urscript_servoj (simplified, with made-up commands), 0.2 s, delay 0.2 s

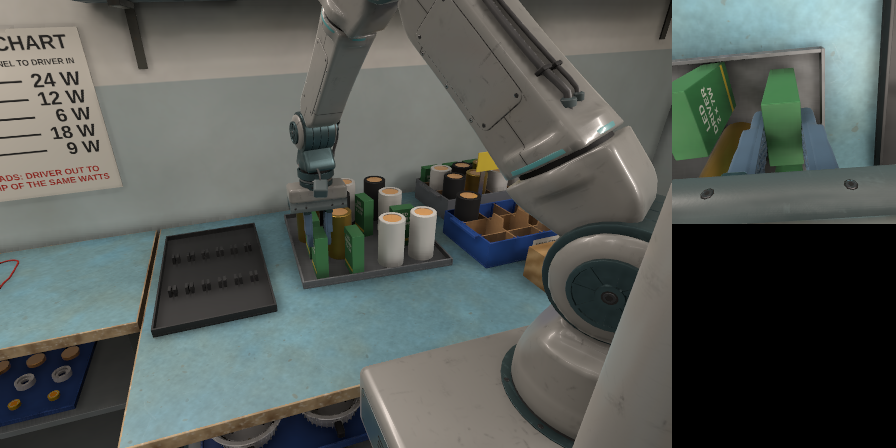R joints -30 39 -14 103 14 41 11, 542 175 87, -1 1 -100, 5 100 1, 25. Torso joints 509. Base. Camera -161 333 486, 86 -24 -45, -28 -96 -3
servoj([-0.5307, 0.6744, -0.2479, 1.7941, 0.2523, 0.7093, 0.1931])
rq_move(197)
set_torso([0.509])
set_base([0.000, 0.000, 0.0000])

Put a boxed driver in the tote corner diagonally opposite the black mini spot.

servoj([-0.5443, 0.6243, -0.2638, 1.7915, 0.2328, 0.7589, 0.2090])
rq_move(254)
set_base([0.000, 0.000, 0.0002])
